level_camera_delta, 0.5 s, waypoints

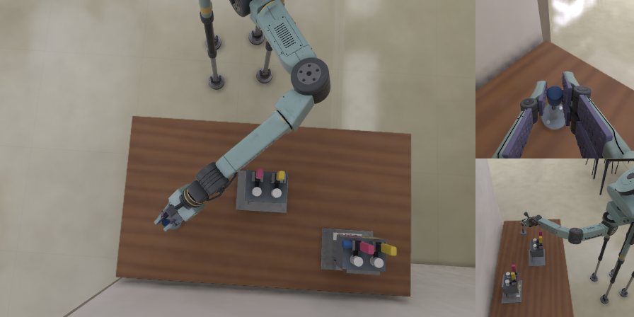R -218 1016 -76, -62 60 -50, -61 3 79, 20. Base. Camera 1146, 0 99 12, 100 0 0

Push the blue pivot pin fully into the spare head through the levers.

R503438504500500497480
